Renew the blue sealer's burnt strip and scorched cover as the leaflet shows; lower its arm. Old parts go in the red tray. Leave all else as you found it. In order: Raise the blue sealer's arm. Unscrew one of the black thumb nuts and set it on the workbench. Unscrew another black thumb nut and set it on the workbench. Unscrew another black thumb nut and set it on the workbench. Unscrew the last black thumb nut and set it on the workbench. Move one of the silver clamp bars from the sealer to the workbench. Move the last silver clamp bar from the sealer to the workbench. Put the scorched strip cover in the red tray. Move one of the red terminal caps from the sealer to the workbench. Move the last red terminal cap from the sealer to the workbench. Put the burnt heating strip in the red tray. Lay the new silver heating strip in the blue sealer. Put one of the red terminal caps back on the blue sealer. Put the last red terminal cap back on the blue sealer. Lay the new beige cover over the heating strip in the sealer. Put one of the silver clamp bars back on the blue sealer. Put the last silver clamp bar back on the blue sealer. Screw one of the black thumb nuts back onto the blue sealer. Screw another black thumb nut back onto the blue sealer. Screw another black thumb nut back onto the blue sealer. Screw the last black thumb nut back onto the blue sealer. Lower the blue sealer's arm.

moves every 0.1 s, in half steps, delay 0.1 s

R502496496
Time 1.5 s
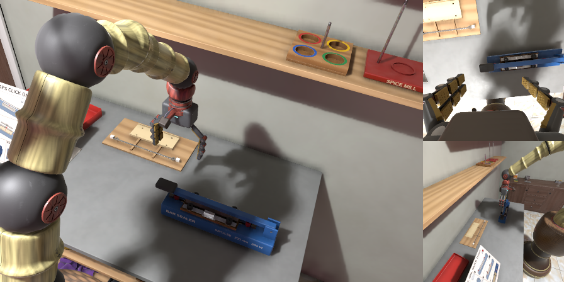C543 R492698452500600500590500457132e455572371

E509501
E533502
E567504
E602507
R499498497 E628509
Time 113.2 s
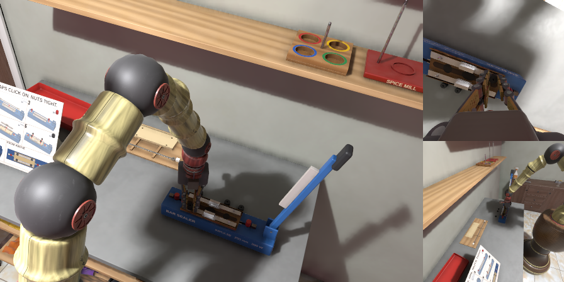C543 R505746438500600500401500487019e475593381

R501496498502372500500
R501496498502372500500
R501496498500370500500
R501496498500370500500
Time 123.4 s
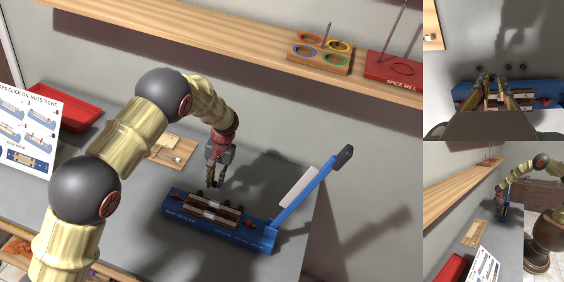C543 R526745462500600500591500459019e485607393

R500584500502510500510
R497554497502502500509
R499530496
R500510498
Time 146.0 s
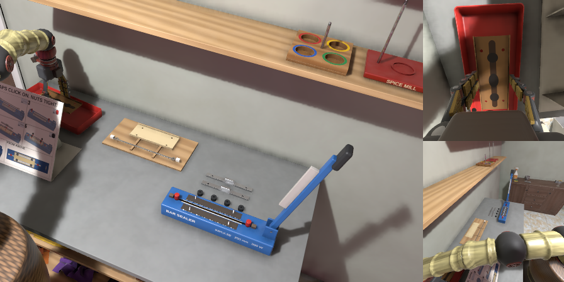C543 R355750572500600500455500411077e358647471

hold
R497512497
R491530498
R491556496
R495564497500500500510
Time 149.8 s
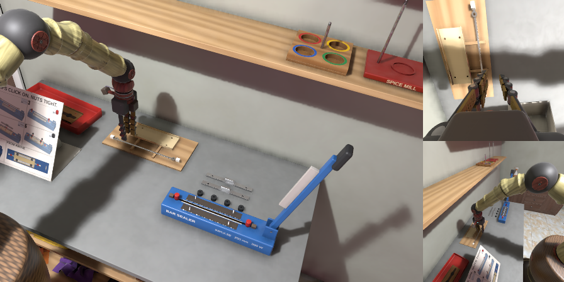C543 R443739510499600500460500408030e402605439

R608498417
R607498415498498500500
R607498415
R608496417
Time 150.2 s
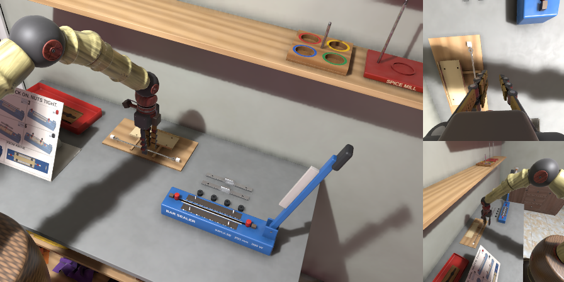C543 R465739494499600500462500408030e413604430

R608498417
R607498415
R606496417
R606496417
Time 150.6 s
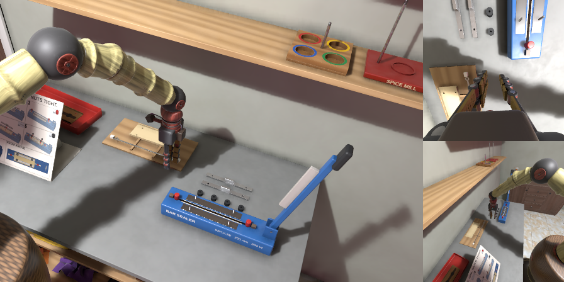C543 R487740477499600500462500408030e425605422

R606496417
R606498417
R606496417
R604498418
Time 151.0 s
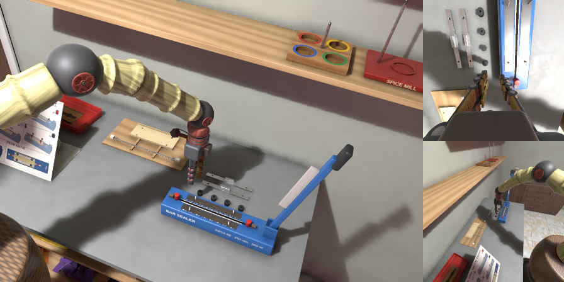C543 R508740460499600500462500408030e436609414

R606496417
R606496417500498498500
R605496415
R604496418
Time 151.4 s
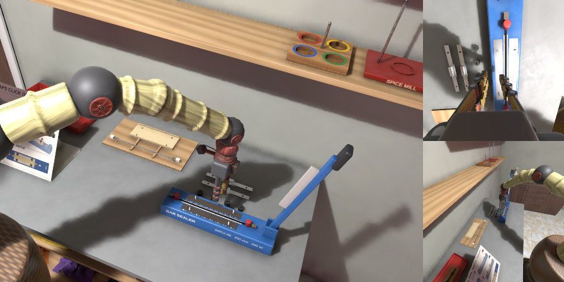C543 R533740441498600500463500407030e450618403

R600496421
R591496427500498498500
R569496444
R543496463
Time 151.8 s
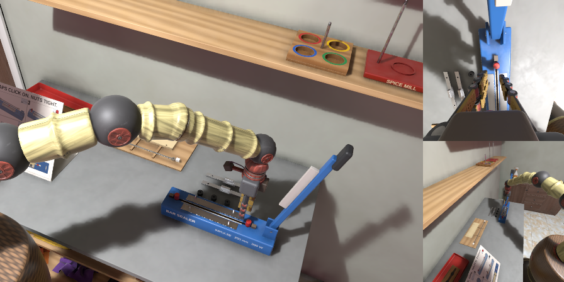C543 R551740427498600500463499407030e460629396

R517496484
hold
hold
R496494501500500498500
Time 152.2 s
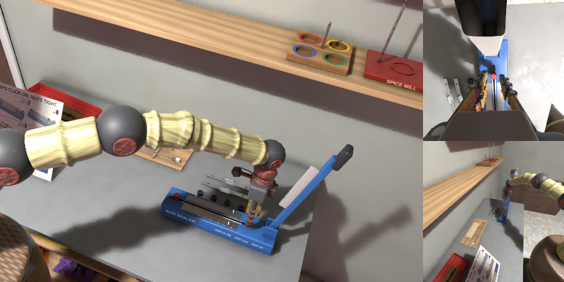C543 R554740425499600500463500407030e461631395

hold
R498496499
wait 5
R496494501
R492494502
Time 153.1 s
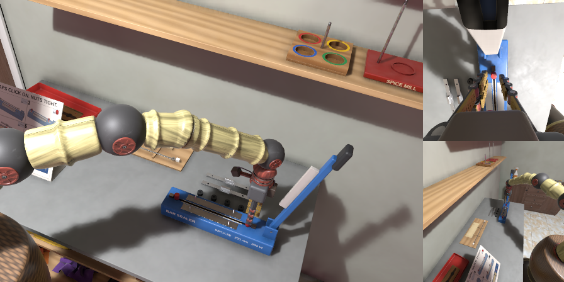C543 R554740425499600500463500407030e461631395

hold
hold
hold
hold
R495504497
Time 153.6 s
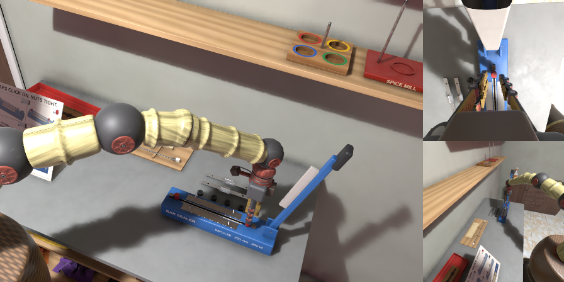C543 R553740425499600500463500407030e461630395

R493514498
R491526496
R493532498502498500478
R495528497
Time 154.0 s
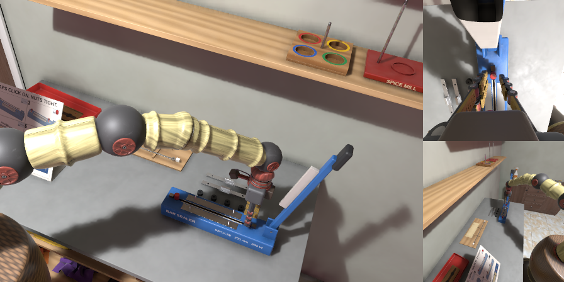C543 R553744425499600500464500407030e461631395

R498520499500500498500
R498508499
hold
hold
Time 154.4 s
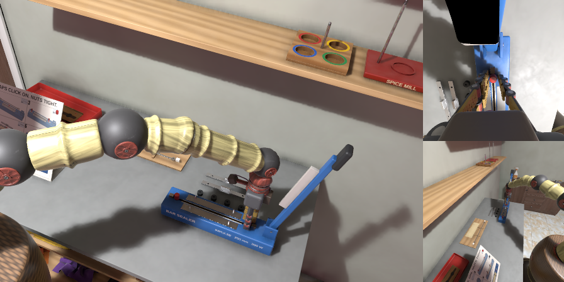C543 R553748425500600500464500407020e462634395

hold
hold
hold
R495480497
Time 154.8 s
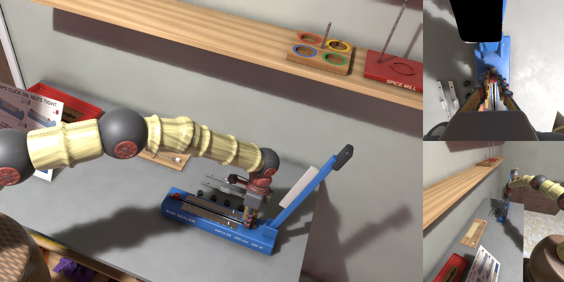C543 R553748425500600500464500407016e461634396

R495466497
R494452491
R491454481
R483468455
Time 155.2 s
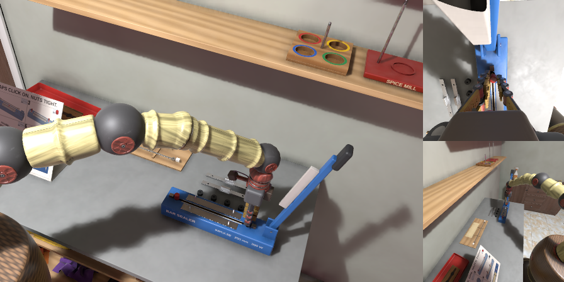C543 R552741423500600500464500407016e460628394

R473486428
R464510408500500502500
R465526406
R473560428
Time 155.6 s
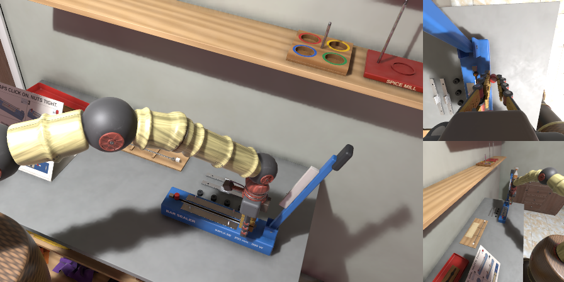C543 R547741410500600500464500407016e458622388

R482590459
R490600484
R495584495500500498510
R498552500
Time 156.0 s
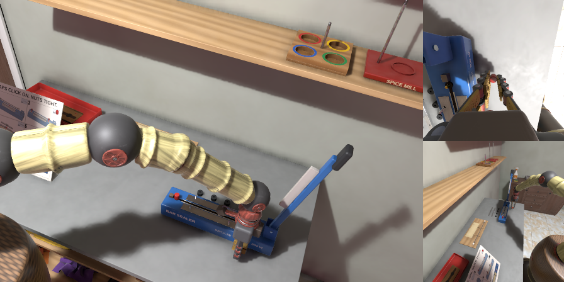C543 R544761402499600500464500407016e461630384

R496528499
hold
hold
hold
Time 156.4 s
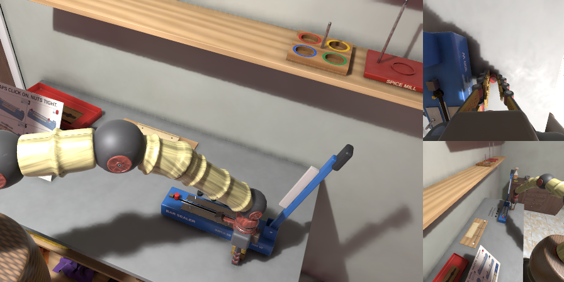C543 R544765402500600500464500407021e462632384

hold
hold
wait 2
R498482499
R498464499
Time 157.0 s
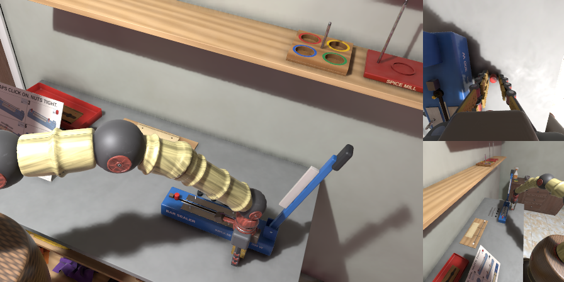C543 R544765402500600500464500407026e462632384

R498428500
R494404501500500500504
R484390512
R467402526
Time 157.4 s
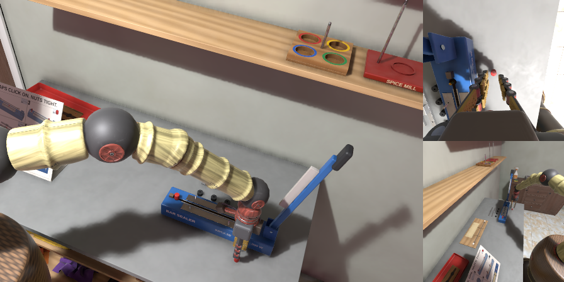C543 R544751402500600500464500407026e459624384

R442430551
R420462569
R404486580
R403492583
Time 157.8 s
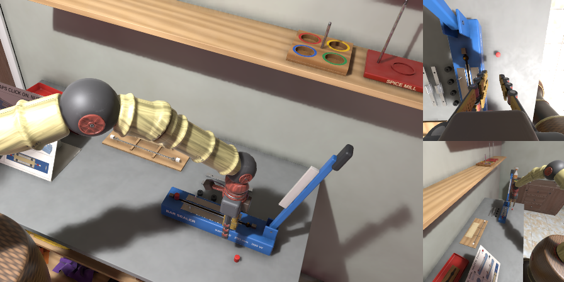C543 R529739415501600500464500407030e447609390

R403494583
R402496581
R402496581
R402496581
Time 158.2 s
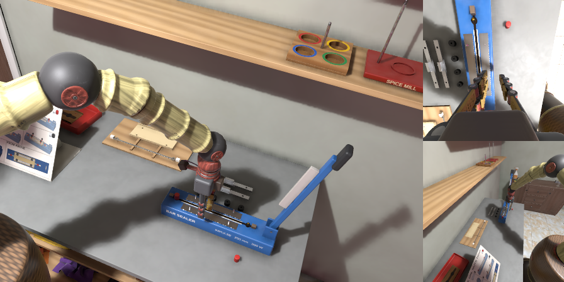C543 R513739430500600500464500407030e440603396

R408496580
R416496571
R439496554
R458496533
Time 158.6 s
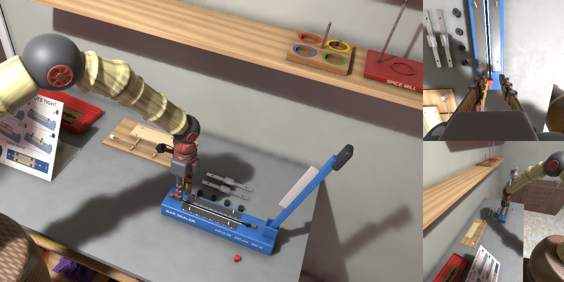C543 R496739445501600500464500407030e430599404

R480496513
R493496504
R498496499
hold
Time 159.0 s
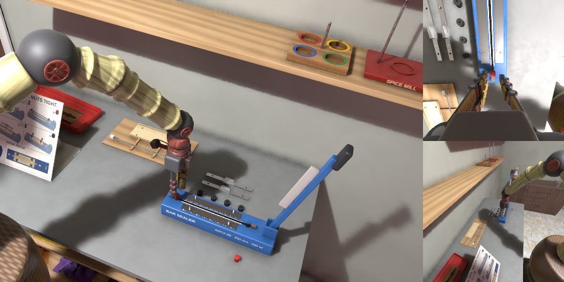C543 R492739448500600500464500407030e428598406

hold
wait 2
R500506498
R500516500
R500528500
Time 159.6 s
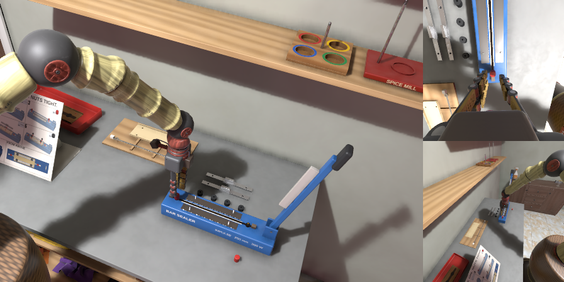C543 R492740448500600500464500407030e429599406

R500532500500500498477
R500532498
R498522499
R498510499
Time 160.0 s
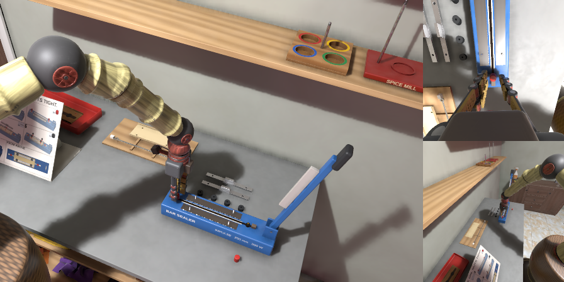C543 R493746448500600500464500407030e430602408

hold
hold
hold
hold
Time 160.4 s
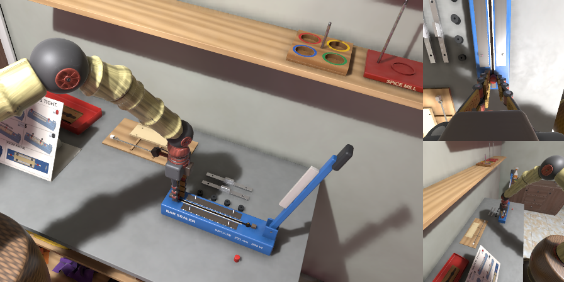C543 R493748448500600500464500407016e431603408

hold
hold
R496482499
R498468499
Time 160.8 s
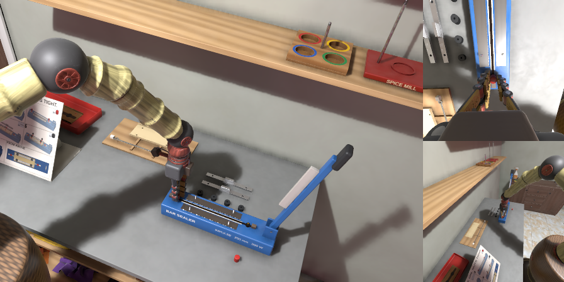C543 R493748448500600500464500407015e431603408

R499454506
R504454516
R515466546
R524486574
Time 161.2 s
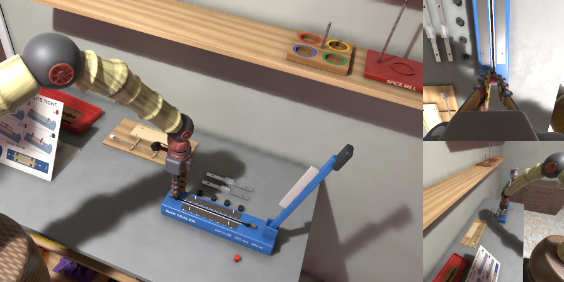C543 R493741450501600500464500407015e429600407

R529510596
R530528598
R522560573
R510586543
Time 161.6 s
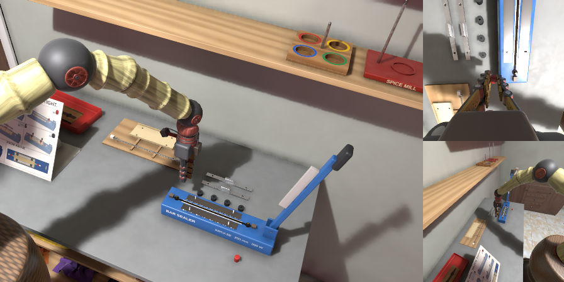C543 R499742467500600499464499407015e433609417

R504594516
R500580502504500499511
R499556496
R497532497
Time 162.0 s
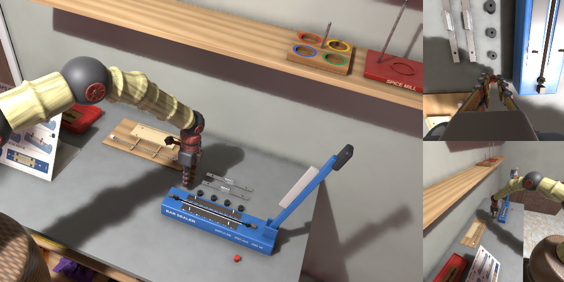C543 R501760473499600499464499407015e438622423

R498512499
R496500499500500498500
hold
R498496499
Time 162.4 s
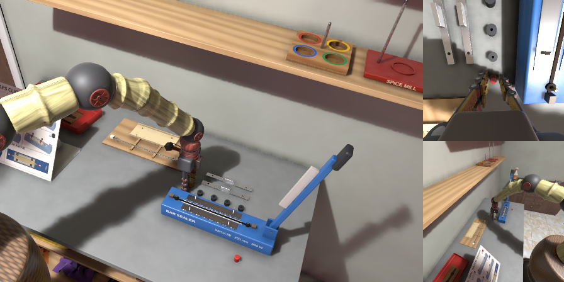C543 R501765473500600500464500407027e439625424

hold
hold
hold
R498478499
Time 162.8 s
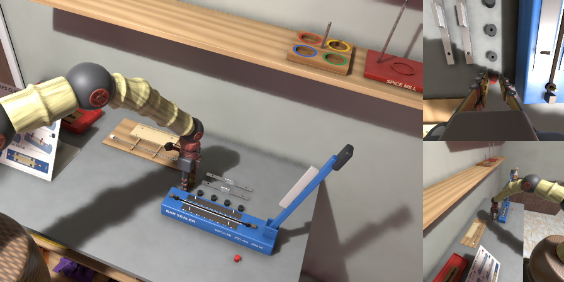C543 R501765473500600500464500407027e439625424

R498456499
R498416499
R492392492
R483388471
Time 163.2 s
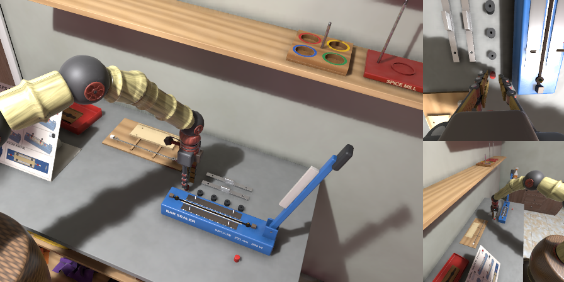C543 R501751472500600500464500407027e435616421

R464410443
R448446414
R442474403
R449494418
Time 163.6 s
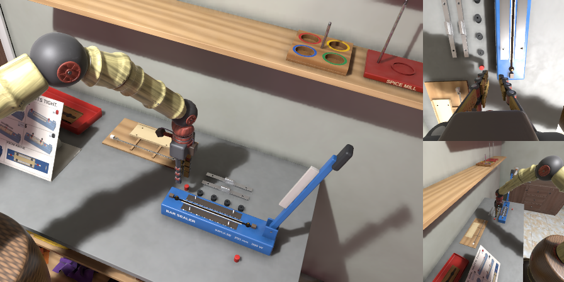C543 R492739457501600500464501407027e428600411

R467496446
R484498475
R494498491
hold
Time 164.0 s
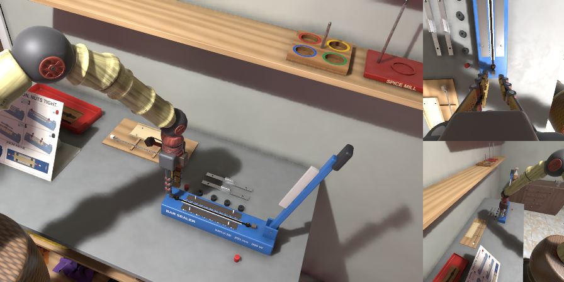C543 R488739450500600500464500407027e425597407

hold
hold
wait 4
R498506499
R498518499
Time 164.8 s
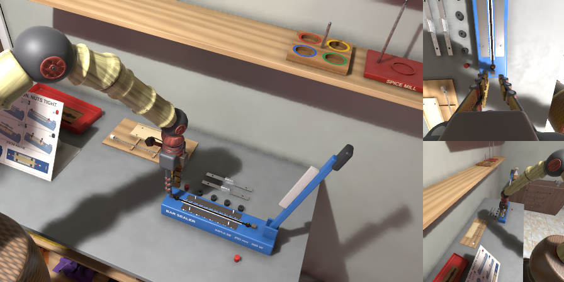C543 R488739450500600500464500407027e426597407

R498532499
R498536499500500500474
R498534499
R498524499
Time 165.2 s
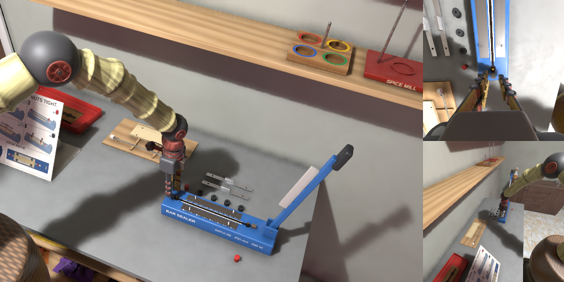C543 R488746450500600499464499407026e428602409

R498512499
hold
hold
hold
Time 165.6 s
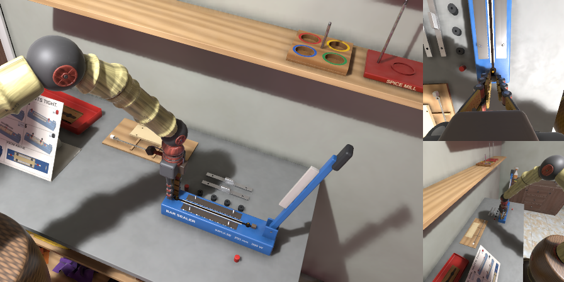C543 R488749450500600500464500407012e429603410

hold
hold
R498482499
R498466499
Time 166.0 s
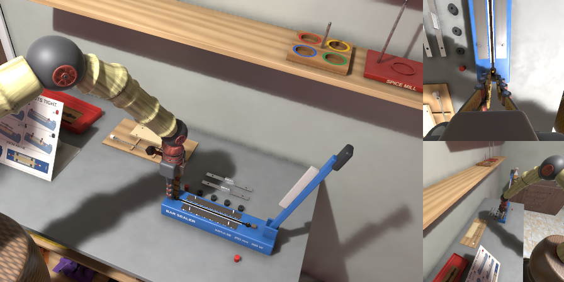C543 R488749450500600500464500407011e429602409

R496448501502498500500
R490444502500494500500
R474456512500478500500
R455476525498456500500
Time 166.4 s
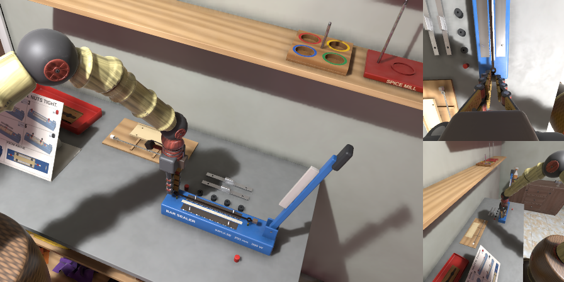C543 R488741451500600501465501406011e426598407

R426492542500430500500
R405496558500410500500
R389496570500398500500
R389494576500396500500
